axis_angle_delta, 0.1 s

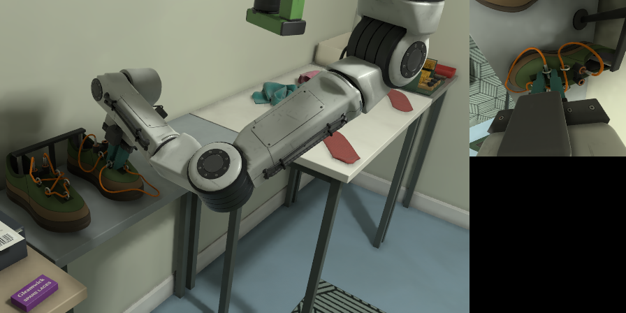R 761 337 86, 32 12 -94, 88 33 35, 15. Camera -203 718 664, 70 -54 -47, -56 -82 10

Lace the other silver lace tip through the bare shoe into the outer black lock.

position: 0.0 0.0 0.1; gripper: 0.0
